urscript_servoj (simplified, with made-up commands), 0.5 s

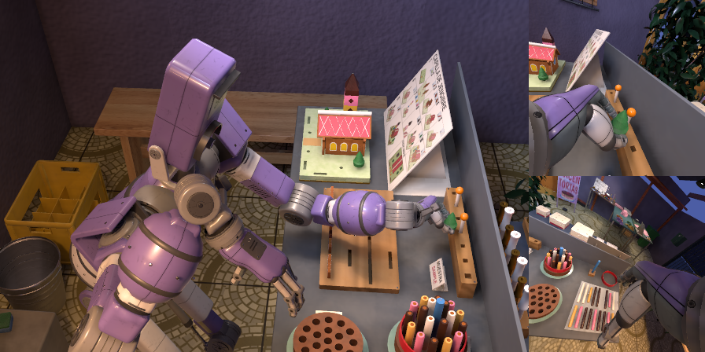R joints 148 62 -64 108 -86 110 -134, 417 -269 1284, 0 0 -100, 100 0 0, 96, tips 15 -12 123, 21 106 124, 4 106 125, -13 107 122. L joints 66 15 -12 79 -32 -91 120, 662 374 919, 68 21 -71, 29 -96 -1, 18, tips 15 -23 124, 15 -68 125, 6 -44 67, -10 -41 60. Torso joints 413. Base. Camera 715 -905 2171, -31 68 -66, 92 39 -3
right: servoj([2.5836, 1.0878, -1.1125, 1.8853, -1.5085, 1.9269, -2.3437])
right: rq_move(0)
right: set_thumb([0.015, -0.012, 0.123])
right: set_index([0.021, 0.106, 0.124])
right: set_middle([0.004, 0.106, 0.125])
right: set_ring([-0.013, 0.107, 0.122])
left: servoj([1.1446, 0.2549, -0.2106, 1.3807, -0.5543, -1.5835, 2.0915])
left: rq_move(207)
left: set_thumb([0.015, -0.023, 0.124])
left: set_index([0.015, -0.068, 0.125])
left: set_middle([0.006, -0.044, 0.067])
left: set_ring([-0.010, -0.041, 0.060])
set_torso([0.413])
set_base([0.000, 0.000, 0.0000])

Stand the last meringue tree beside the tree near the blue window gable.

right: servoj([2.5828, 1.0882, -1.1130, 1.8867, -1.5092, 1.9263, -2.3432])
left: servoj([0.8449, 0.3930, -0.1025, 1.8555, -0.4706, -1.7309, 2.0005])
left: rq_move(246)
left: set_thumb([0.015, -0.027, 0.123])
left: set_index([0.016, -0.063, 0.124])
left: set_middle([0.006, -0.044, 0.068])
